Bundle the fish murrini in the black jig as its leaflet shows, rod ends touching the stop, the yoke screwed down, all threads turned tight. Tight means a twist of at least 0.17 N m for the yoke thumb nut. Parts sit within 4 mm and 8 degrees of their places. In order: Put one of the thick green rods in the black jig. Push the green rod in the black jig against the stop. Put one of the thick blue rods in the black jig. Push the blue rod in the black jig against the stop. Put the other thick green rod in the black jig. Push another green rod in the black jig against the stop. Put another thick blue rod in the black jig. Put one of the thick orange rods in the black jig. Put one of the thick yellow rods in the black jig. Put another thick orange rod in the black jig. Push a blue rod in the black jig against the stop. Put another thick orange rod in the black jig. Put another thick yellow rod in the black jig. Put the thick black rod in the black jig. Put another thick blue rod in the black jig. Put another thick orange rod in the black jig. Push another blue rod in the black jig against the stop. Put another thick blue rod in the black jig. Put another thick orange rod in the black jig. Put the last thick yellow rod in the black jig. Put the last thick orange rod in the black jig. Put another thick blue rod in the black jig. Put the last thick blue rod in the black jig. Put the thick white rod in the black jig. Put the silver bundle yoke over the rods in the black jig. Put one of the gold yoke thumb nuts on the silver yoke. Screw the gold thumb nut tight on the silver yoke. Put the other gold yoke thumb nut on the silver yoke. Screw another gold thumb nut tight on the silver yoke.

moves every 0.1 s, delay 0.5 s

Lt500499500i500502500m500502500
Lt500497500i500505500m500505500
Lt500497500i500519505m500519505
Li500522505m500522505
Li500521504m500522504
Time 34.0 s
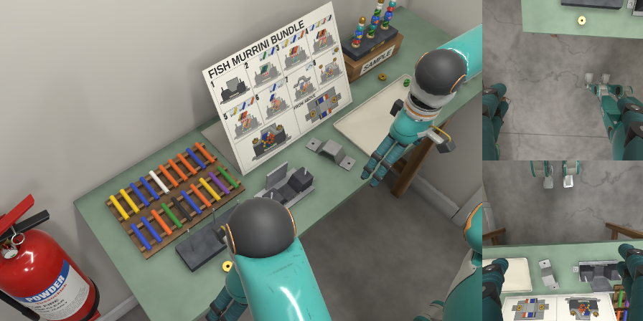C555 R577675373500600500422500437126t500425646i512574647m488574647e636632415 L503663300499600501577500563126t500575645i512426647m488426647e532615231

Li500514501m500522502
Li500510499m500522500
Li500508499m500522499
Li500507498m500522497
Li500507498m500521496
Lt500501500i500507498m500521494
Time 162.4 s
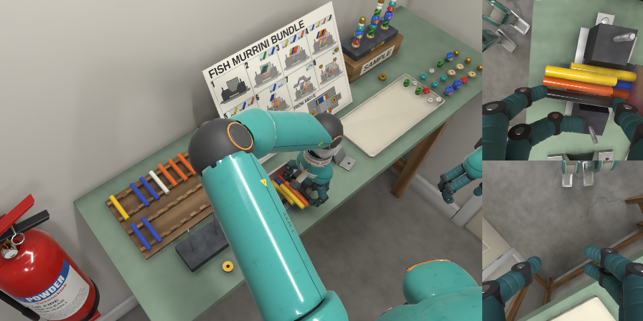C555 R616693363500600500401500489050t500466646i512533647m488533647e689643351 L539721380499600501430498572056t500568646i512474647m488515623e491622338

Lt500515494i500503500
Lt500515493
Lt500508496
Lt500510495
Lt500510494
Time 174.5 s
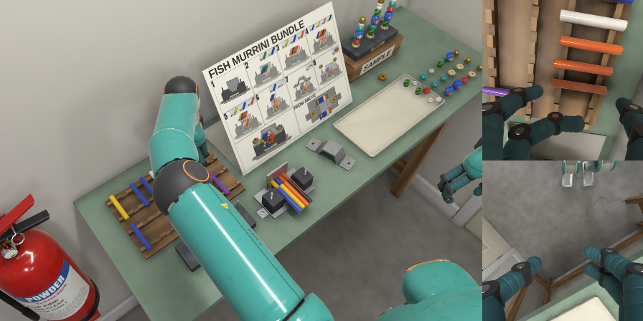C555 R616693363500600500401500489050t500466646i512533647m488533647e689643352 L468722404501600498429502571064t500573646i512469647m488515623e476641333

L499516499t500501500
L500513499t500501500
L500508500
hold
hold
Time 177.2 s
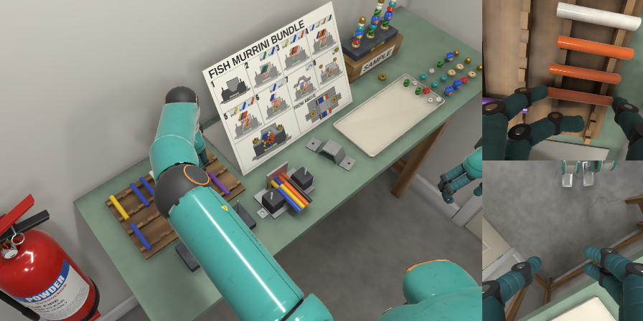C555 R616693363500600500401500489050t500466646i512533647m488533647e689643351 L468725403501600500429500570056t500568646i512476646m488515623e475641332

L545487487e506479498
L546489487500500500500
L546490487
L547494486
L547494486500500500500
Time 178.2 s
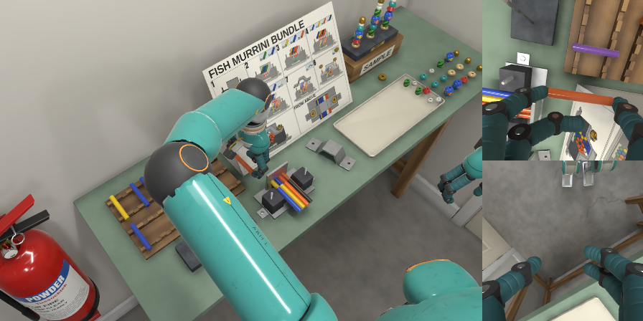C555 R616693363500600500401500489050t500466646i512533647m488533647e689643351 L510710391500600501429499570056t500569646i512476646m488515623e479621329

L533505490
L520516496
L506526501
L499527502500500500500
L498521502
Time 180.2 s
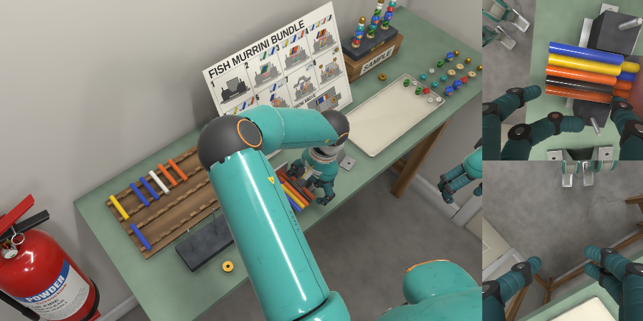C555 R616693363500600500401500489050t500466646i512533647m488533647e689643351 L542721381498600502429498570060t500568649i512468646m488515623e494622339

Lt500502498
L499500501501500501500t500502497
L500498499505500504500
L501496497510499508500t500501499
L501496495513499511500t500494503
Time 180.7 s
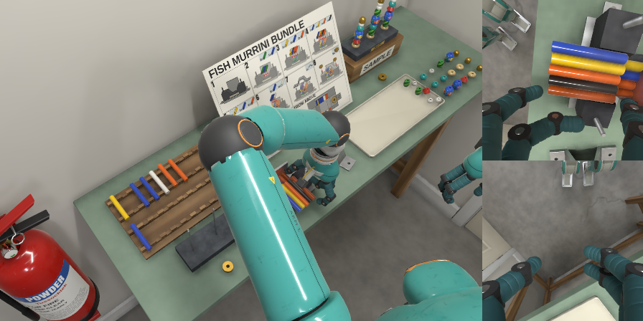C555 R616693363500600500401500489050t500466646i512533647m488533647e689643351 L543721381499600501429498571069t500578644i512469646m488515623e494622340

L501496494515500512500t500489505
L501496494515500512500t500493503
L500496494514500511500t500499501
L499498497509500507500
L498499501
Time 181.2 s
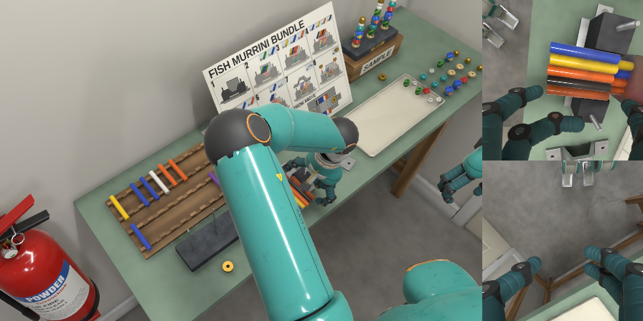C555 R616693363500600500401500489050t500466646i512533647m488533647e689643351 L543720380488598514430482569068t500578643i512469646m488515623e499616339

L493501507
L488501513t500500499i500500501e495501499
L489500514t500502499
L492499511
L495500506t500501500
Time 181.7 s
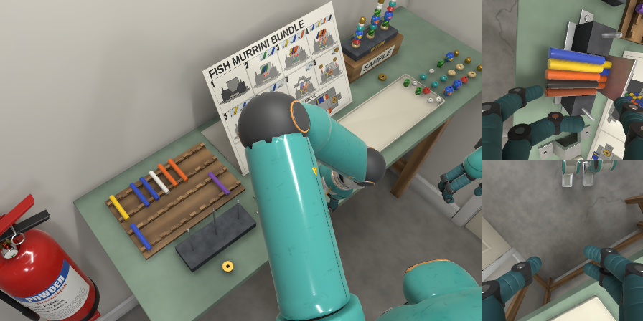C555 R617693363500600500401500489050t500466646i512533647m488533647e689643351 L542718379475591533434459563063t500572646i512469646m488515623e509610340

L498500502
L505500493
L512500485i500500499
L514500484t500499500
L510500486
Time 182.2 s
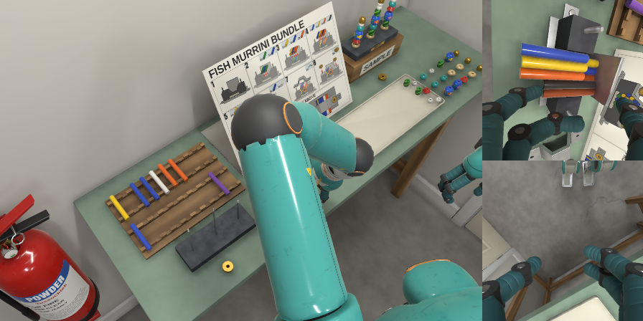C555 R616693363500600500401500489050t500466646i512533647m488533647e689643351 L538718385475591533434459563065t500574645i512469647m488515623e506611339

L498501486e494501499
L487501487e481504496
L487501492e484506497
L491499499e491502497
L491501507t500499500
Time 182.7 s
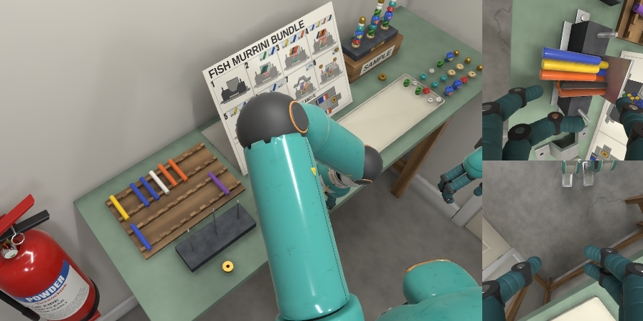C555 R617693363500600500401500489050t500466646i512533647m488533647e689643351 L542718378475591533434459563064t500573646i512469646m488515623e509610340

L489500514500500501500
L488500514i500500501
L491500510
L495500506
Li500501500
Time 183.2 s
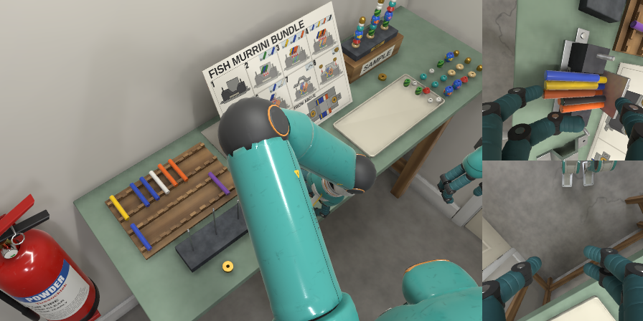C555 R616693363500600500401500489050t500466646i512533647m488533647e689643351 L537718376475591533434459563063t500572646i512469646m488515623e502611338

L506500493
L512500485t500501500i500501499
L513500484t500502500
L510500487t500502500
L500500488t500502500
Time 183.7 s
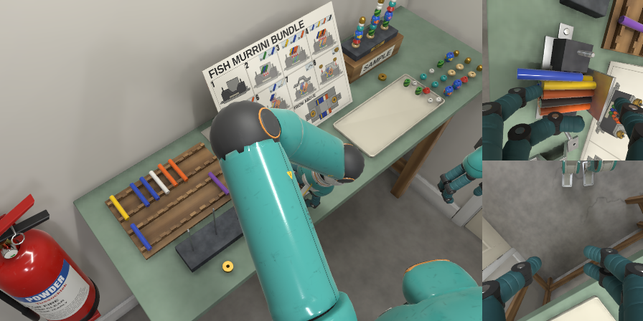C555 R616693363500600500401500489050t500466646i512533647m488533647e689643351 L533718381474591533435458563063t500572646i512468647m488515623e499612338

L490500489
L489500493e484503495
L492500499t500499500e485507497
L491501508t500498500
L489500515t500498500
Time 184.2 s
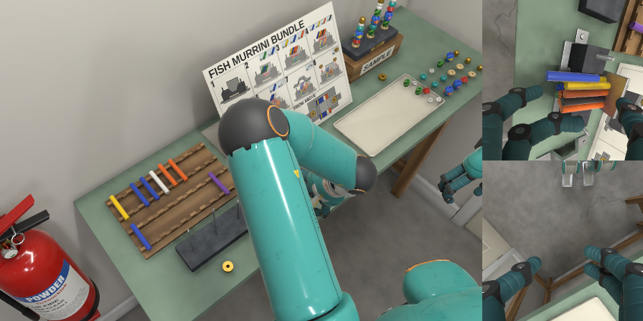C555 R617693363500600500401500489050t500466646i512533647m488533647e689643351 L537718373474591533435458563065t500574646i512469646m488515623e501611338

L489500514
L491500510t500499500
L494500506
hold
L504500496i500500501
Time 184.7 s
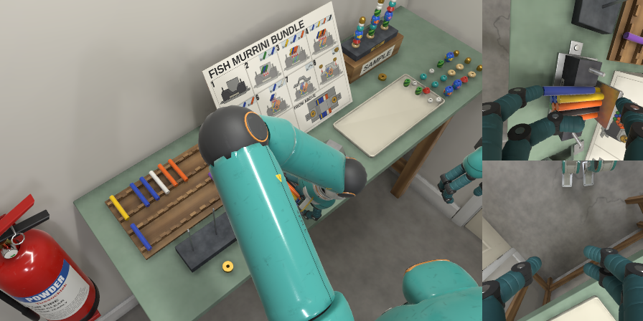C555 R616693363500600500401500489050t500466646i512533647m488533647e689643351 L531718375474591533435458563063t500573646i512469646m488515623e495614336

L507500492
L506500493
hold
hold
Lt500501500
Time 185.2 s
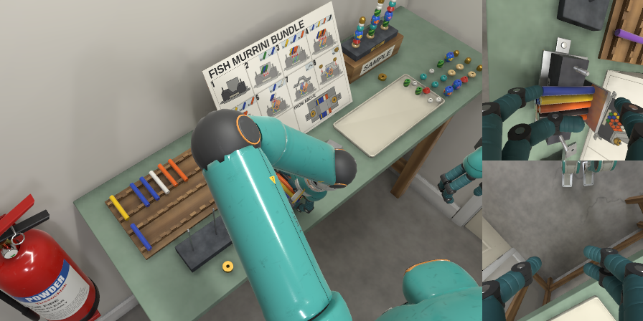C555 R616693363500600500401500489050t500466646i512533647m488533647e689643351 L529718377474591533435458563063t500572646i512469646m488515623e493614336

L500498500t500502500
L500488500t500503500
L500476500e497483489
L499465500499500499500e494477483
L495459501
L482469504498500498500t500499500
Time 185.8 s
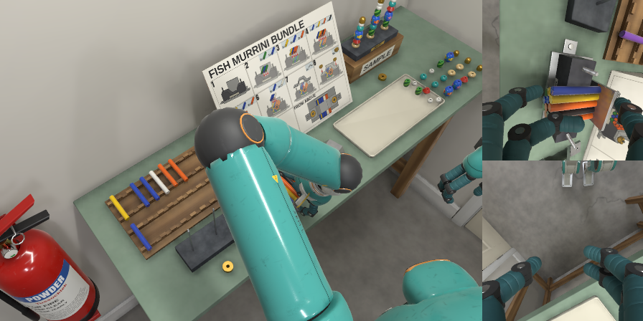C555 R616693363500600500401500489050t500466646i512533647m488533647e689643351 L531718375474591533435458563063t500572646i512469647m488515623e494614336

L467483507496500497500
L456498510495500497500t500498500
L452506511495500496500t500498500e471512482
L451508512495500496500e475511483
L450508512495500496500e473519484
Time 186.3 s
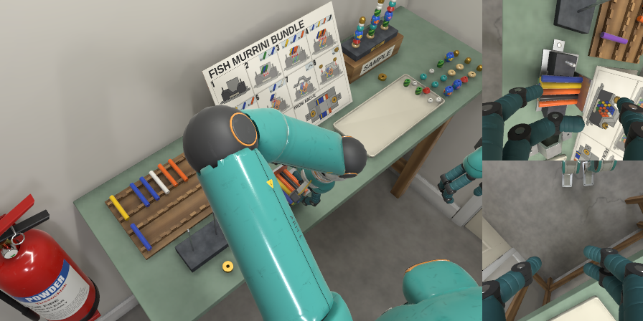C555 R617693363500600500401500489050t500466646i512533647m488533647e689643351 L529702376475591533434459563066t500575646i512469647m488515623e488604326

L450509509495500496500t500501500e474523485
L449509505495500496500
L450508498495500496500t500502500
L452509490495500496500
L455509481495500496500
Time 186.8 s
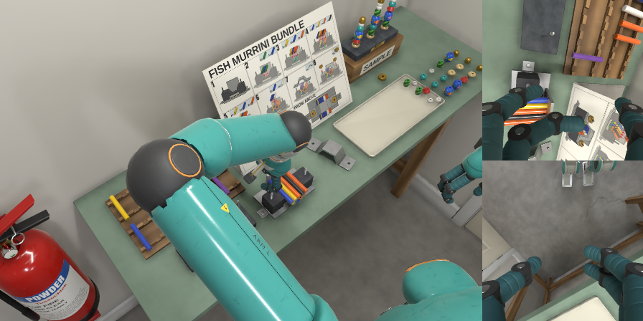C555 R616693363500600500401500489050t500466646i512533647m488533647e689643351 L504702382481595524432470567063t500572646i512469647m488515623e472611316

L459509473495500496500
L461509467495500496500
L464508465495500496500t500499500
L465508465495501496500
L465509465495500496500t500499500
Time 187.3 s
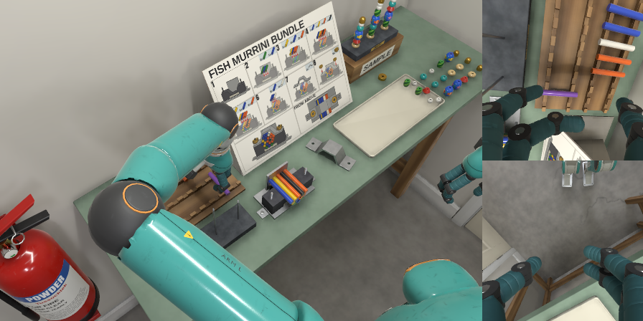C555 R616693363500600500401500489050t500466646i512533647m488533647e689643351 L477707381489598514430482569065t500574646i512469647m488515623e461620306

L467513467496500496500t500499500
L470518471496500497500
L481522482
L491523492499500499500t500501500
L497515497499500500500
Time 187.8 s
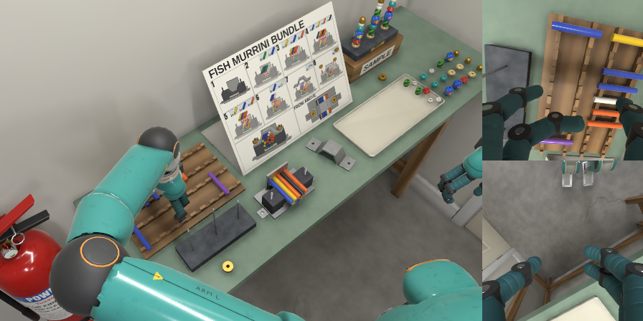C555 R616693363500600500401500489050t500466646i512533647m488533647e689643351 L456712363497600504429495570064t500574646i512469647m488515623e453625289

hold
Lt500501500
hold
hold
hold
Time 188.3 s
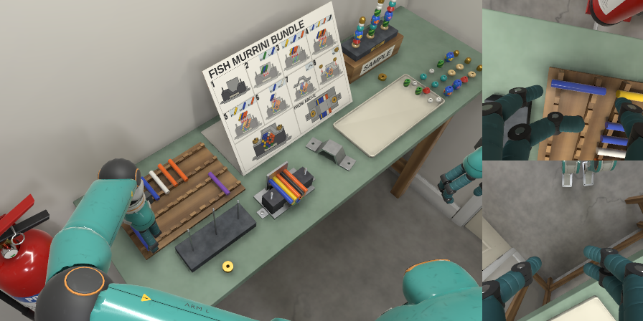C555 R616693363500600500401500489050t500466646i512533647m488533647e689643351 L444722352501600499429501570064t500573646i512469647m488515623e451628286

L500500501t500499500
hold
Lt500499500
L501500500t500499500
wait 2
L502505499t500501500
L503510497
